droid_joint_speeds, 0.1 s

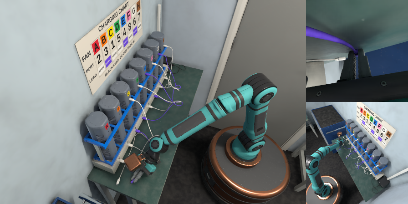R joints -47 16 108 78 23 -93, 577 678 795, 21 78 -59, -96 27 1, 7. Camera 308 947 1833, 33 -57 -75, -87 -50 0

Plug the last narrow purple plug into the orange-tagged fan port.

[-0.05, -0.09, -0.09, -0.54, -0.11, 0.60, 1.00]
